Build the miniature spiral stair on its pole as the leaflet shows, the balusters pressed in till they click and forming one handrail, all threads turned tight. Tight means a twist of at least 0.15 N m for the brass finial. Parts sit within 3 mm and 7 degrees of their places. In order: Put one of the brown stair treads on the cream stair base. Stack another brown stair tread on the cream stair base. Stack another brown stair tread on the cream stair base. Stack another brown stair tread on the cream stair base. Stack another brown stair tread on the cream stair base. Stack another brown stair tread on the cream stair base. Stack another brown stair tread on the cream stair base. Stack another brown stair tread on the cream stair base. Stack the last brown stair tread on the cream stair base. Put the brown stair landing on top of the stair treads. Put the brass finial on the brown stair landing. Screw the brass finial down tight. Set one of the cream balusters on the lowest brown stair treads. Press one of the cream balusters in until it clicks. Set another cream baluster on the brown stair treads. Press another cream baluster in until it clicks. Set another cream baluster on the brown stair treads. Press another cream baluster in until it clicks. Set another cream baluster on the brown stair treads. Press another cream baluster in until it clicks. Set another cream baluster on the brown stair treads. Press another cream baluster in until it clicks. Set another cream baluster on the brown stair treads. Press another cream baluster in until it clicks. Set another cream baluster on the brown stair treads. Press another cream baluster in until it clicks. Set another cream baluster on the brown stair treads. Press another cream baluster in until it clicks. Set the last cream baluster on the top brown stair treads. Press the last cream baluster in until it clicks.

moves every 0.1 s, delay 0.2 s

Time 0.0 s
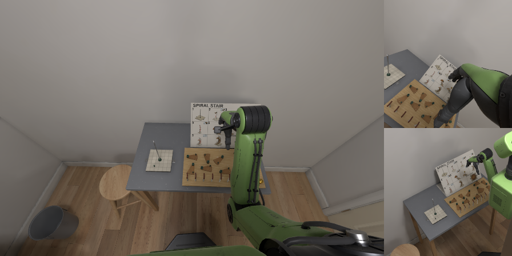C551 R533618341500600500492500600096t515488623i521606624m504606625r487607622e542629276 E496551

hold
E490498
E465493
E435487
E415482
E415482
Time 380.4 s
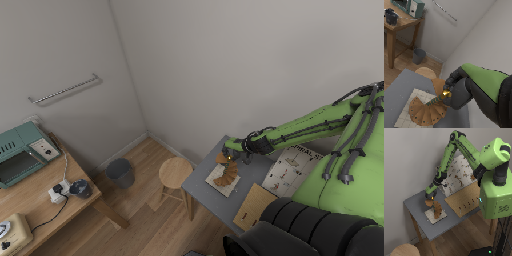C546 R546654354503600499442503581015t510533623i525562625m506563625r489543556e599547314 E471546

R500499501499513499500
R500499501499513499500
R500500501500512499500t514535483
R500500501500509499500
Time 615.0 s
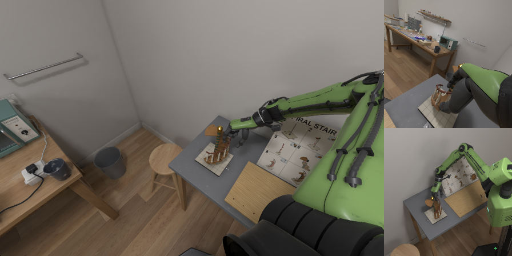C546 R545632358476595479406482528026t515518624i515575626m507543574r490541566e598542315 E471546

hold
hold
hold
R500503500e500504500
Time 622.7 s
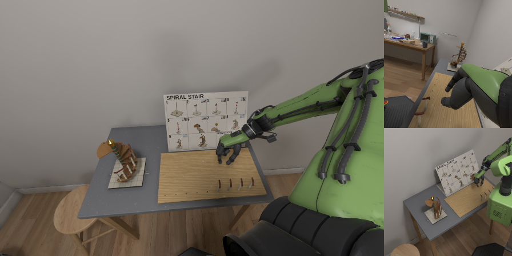C546 R532636331483591462402483503005t515531624i516559625m507544574r490540566e592540320 E471546

R493507478499497499500m500500501r500500501
R497503489
R499500496
hold
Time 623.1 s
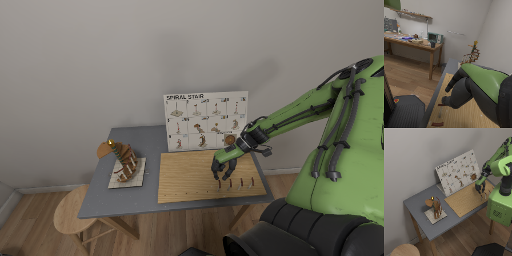C546 R529639321487590459401485498005t515532624i516561625m506544574r490541566e591540321 E471546

hold
R500500500
R500502500
R500505500e499504501
R500505500e499505501
hold
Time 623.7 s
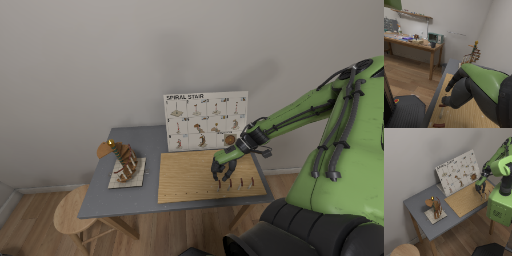C546 R529640321487590459401485498006t515532624i516561625m506544574r490541566e591541321 E471546

hold
hold
R500504499501500499500
R500509499503501498500
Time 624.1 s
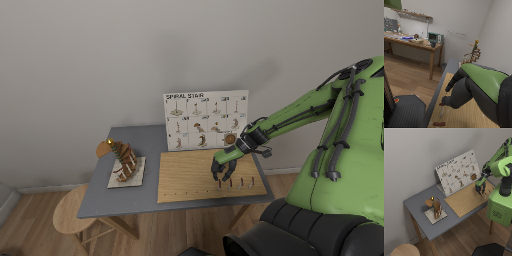C546 R529639321487590459401485498006t515532624i516561625m506544574r490541566e591540321 E471546

R501514498506502497500
R501517498508503496500
R501517497508504495500
R501514498508504495500
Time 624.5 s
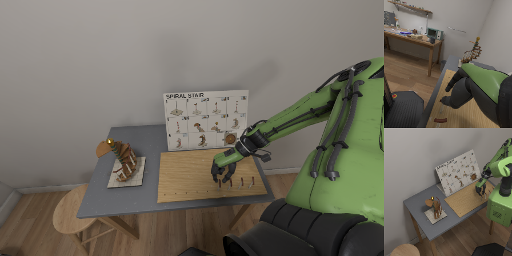C546 R530646320490594468401490501006t515532624i516561625m506544574r490541566e591542321 E471546

R500510498506503496500
R500506499504502498500
R500503500502501499500
hold
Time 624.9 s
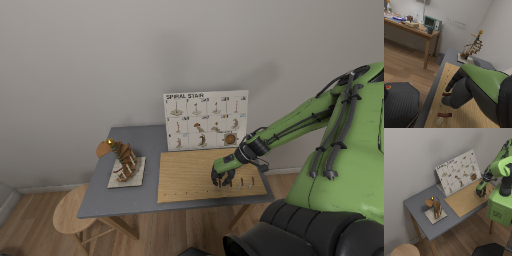C546 R530650320493597475400494504006t515532624i516561625m506544574r490541566e593543320 E471546

R499500500
hold
Rt500505500i500498501
Ri500497501
Rt500505500i500496500
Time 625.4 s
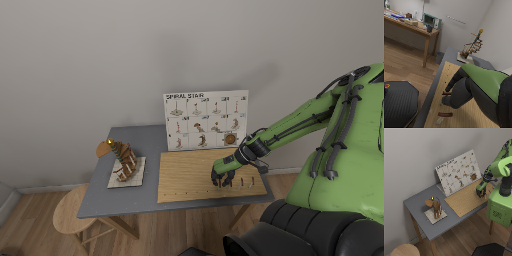C546 R530650320494597476400495504005t515533624i516561625m506544574r490541566e593543320 E471546

Rt500505500i501494500
Rt500504500i501494500
Rt500501500i500498500
Rt500504498i500495497m500500499r500500499
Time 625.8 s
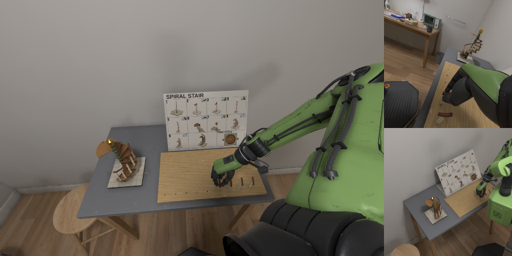C546 R530650320494597476400495504000t515538625i516557626m506544574r490541566e592543320 E471546

Rt500506497i500495497m500500497r500500497
Rt501509498i501493498
Rt501507498i501495499m500500497r500500497
Rt501505499i501495499m500500497r500500497
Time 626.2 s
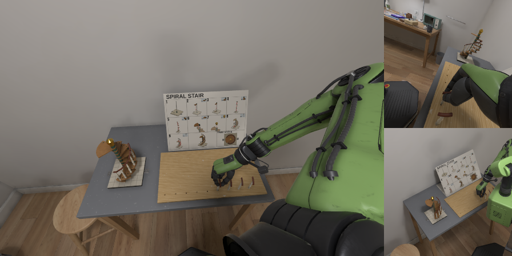C546 R530650320494597476400495504000t515539624i516555625m506544572r490541564e592543321 E471546

Rm500500497
Rr500501498
hold
R500498500
R500492500e500493500
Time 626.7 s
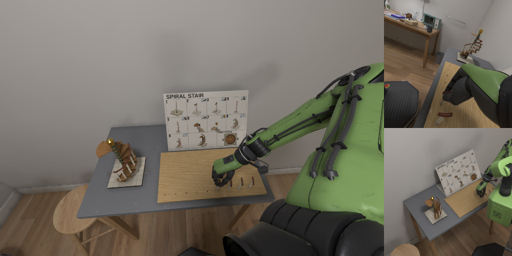C546 R530650320494597476400495504000t515540624i516556626m506544568r490541560e592543321 E471546

R500486500e500486500
R500480500e500481500
R500476499e500478500
R500471499e499476500
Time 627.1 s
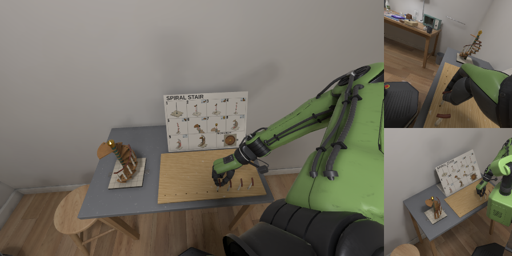C546 R530650320494597476400494504000t515540624i516556626m506544568r490542560e592543320 E471546

R500472500e499476500
R501473500e500477500
R502475499e500478500
R502474498e500478500
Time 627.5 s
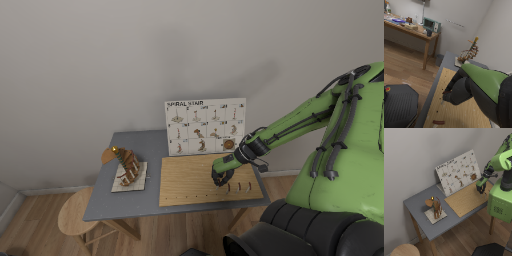C546 R530649320493597475400494504000t515540624i516556626m506544568r490542560e592542321 E471546

R502475498e500478500
R502475499e500478500
R502474499e500477500
R501473499e500477500
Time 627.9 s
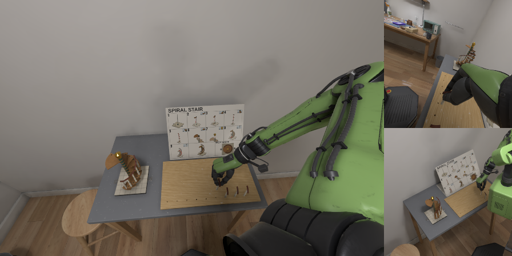C546 R530649320493597475400494504000t515540624i516556626m506544568r490542560e592542321 E471546

R501474499e500477500
R502475499e500478500
R502475499e500478500
R502475499e500478500
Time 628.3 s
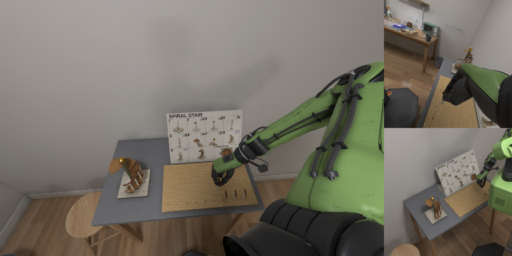C546 R530649320493597475400494504000t515540624i516556626m506544568r490542560e592542321 E471546

R501476499e500478500
R501480499e501479499
R501486499e501485499
Re501493499
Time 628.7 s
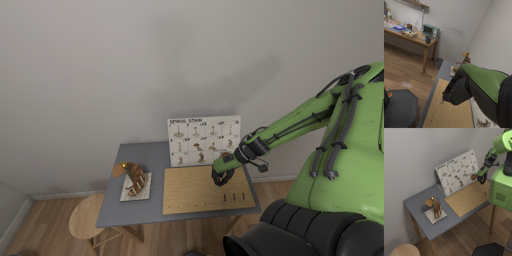C546 R530649320493597475400494504000t515540624i516556626m506544568r490542560e592542321 E471546

R500499500
hold
hold
hold
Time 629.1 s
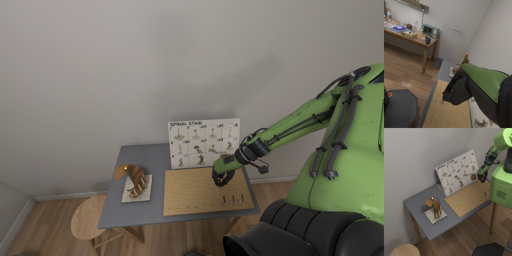C546 R530650320494597476400494504000t515540624i516556626m506544568r490542560e592543321 E471546

R506501508500502500500
R515504518500504500500
R527506528500506500500
R536507534499507499500
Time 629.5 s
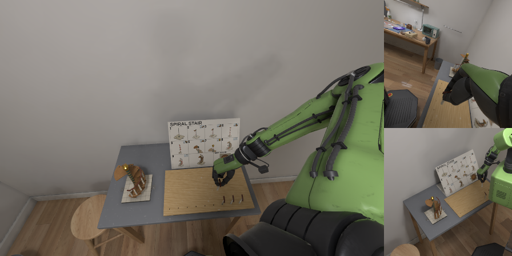C546 R532650323493597476400494506000t515540624i516556626m506544568r490542560e594544320 E471546

R541506535499508499500
R543504533499508500500
R545501529498508500500
R547498526498508499500
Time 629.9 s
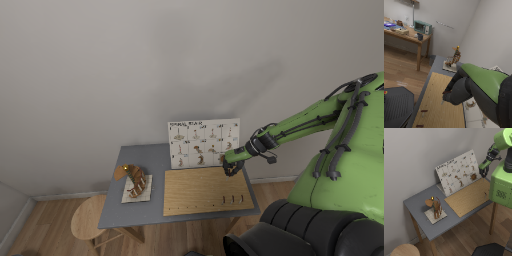C546 R549653338490596475402495518000t515540624i516556626m506544568r490542560e598548316 E471546

R549496523499508499500
R550495520499508499500t502505498
R548493515499508499500t502506498i501494498m500500499
R544492511499507499500i501493498r500500499
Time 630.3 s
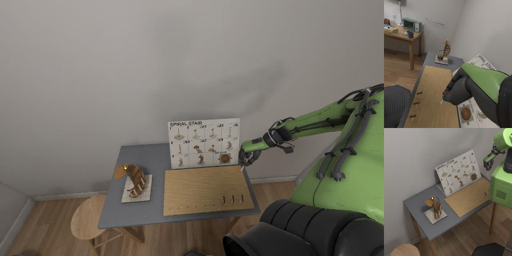C546 R567652347488596475404495528000t515540624i516555626m506544568r490542560e602551312 E471546

R533493507499506499500t501507498i501492497m500500498r500500498
R522495503499504499500m500500498
R510497501t501506498i501494498
Rt500505499i500497499
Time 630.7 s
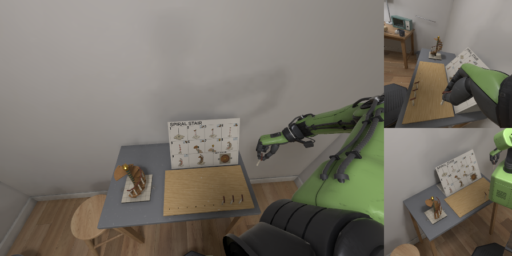C546 R584649352486596474407496538000t516539624i516555625m506544567r490542559e604553309 E471546

Rm500500501r500500501
Rt501505499
Rm500500502r500500502
B500500504
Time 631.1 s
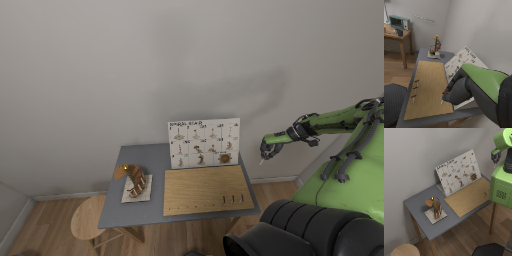C546 R586648352486596474408497538000t516539625i516555625m507544566r490542559e604553309 E471546

B500500513
B500500524
B500500534
R498499501 B500500543
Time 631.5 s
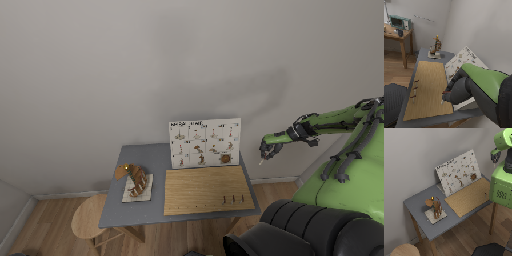C546 R585648352486596474408497538000t516539625i516555626m507544568r490542560e602553311 E471546

R498499501 B500500552
B500500559
B500500565
R499500500 B500500571
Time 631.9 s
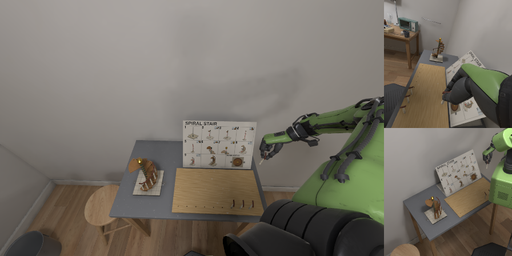C546 R585648352486596474408497538000t516539625i516555626m507544568r490542560e602553312 E471546

B500500576
B500500580
R499499500 B500500582
B500500583
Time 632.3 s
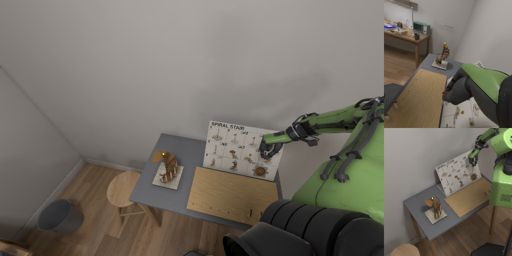C546 R585648352486596474408497538000t516539625i516555626m507544568r490542560e601553312 E471546

B500500583
B500500583
B500500580
B500500577
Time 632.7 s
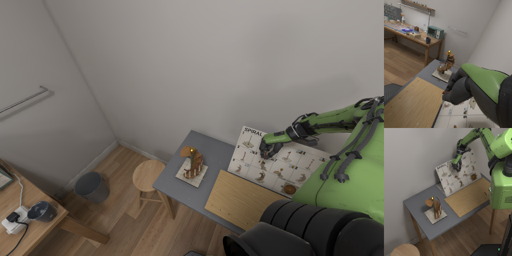C546 R585648352486596474408497538000t516539625i516555626m507544568r490542560e601553312 E471546

B500500571
B500500566
R500500499 B500500559
Rt500505499i501495499 B500500551
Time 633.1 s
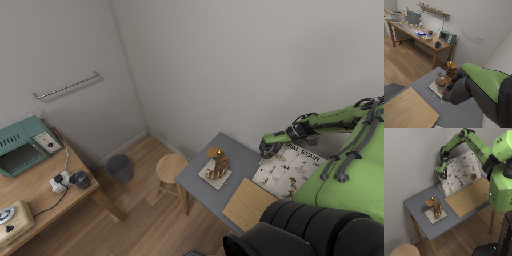C546 R585648352486596474408497538000t516539625i516555626m507544568r490542560e602553312 E471546

B500500543
R501500499 B500500534
B500500524
B500500514
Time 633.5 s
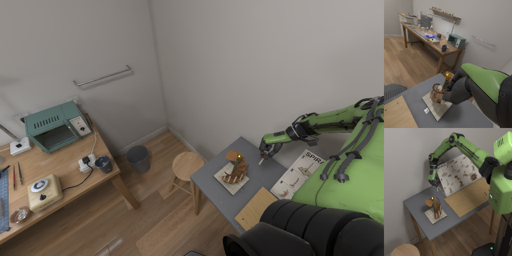C546 R585648352486596474408497538000t516539625i516556626m507544568r490542560e604553309 E471546

R502500499
hold
hold
R499499500
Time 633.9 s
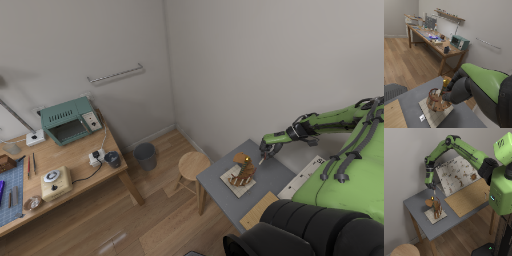C546 R586648352486596474408497538000t516539625i516555626m507544568r490542560e604553309 E471546

hold
hold
hold
R496495502499497499500
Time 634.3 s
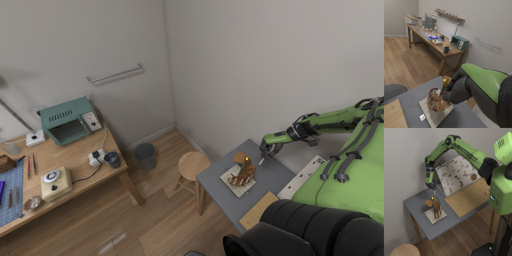C546 R586648352486596474408497538000t516539625i516555626m507544568r490542560e604553309 E471546

R493491505499494499500
R491491506499493498500
R492493504499494499500
hold
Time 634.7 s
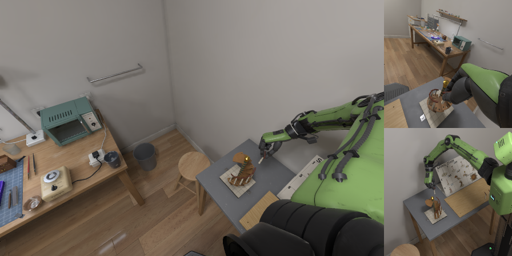C546 R584646353489595473406498533000t516539625i516555626m507544568r490542560e601551313 E471546

hold
hold
hold
R499500500
